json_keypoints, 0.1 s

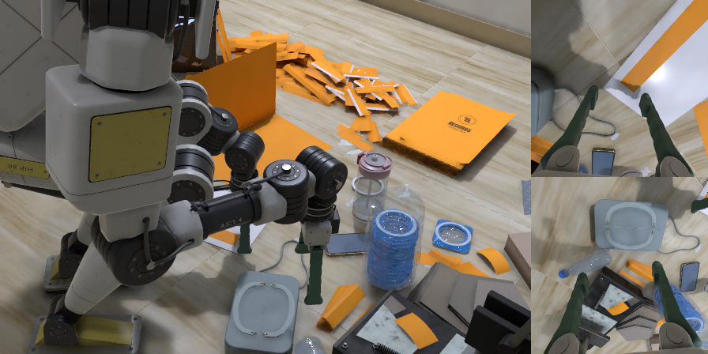R 459 -125 206, -1 0 -100, 0 100 0, 124. L 355 175 39, 0 1 -100, 1 100 1, 83. Camera 251 -1063 1177, 10 79 -61, 99 -9 3
{"right": {"points": [460.2, -125.5, 325.7, 459.4, -197.3, 205.6, 459.5, -53.3, 205.9]}, "left": {"points": [354.3, 173.4, 159.1, 355.5, 226.5, 39.8, 354.0, 123.5, 38.5]}}

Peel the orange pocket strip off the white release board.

{"right": {"points": [460.3, -125.6, 325.6, 459.5, -197.5, 205.5, 459.6, -53.5, 205.7]}, "left": {"points": [355.5, 172.4, 151.6, 356.4, 225.4, 32.3, 355.4, 122.4, 31.0]}}
